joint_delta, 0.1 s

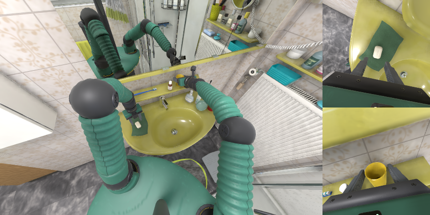R joints -15 51 18 63 31 11 -50, 744 183 268, 65 57 -50, 66 -75 0, 73. L joints 14 17 -15 127 8 36 25, 359 352 114, 0 0 -100, 86 -51 0, 54. Torso joints 688. Camera 100 33 795, 53 25 -81, 43 -91 0

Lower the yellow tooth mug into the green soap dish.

R499500498499500502502497
